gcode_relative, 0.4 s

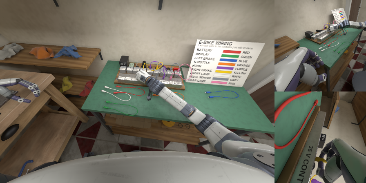R 649 -71 68, 87 -23 -43, 31 94 13, 1, tips 15 35 106, 19 56 107, 6 45 63, -10 43 56, -22 42 51. L 389 479 183, -25 -49 -84, -75 64 -15, 24, tips 15 -28 124, 21 -66 125, 4 -66 125, -12 -67 122, -27 -69 109. Base. Camera 123 -3 538, 61 -3 -79, -5 -100 0

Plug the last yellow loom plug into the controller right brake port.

T1 G91 G1 X-0.1 Y0.1 Z3.7 A0.0 B0.0 C0.0 S0.0
T1 M100 (thumb) 1.4 0.7 -0.3
T2 G91 G1 X0.0 Y0.0 Z0.0 A0.0 B0.0 C0.0 S23.4
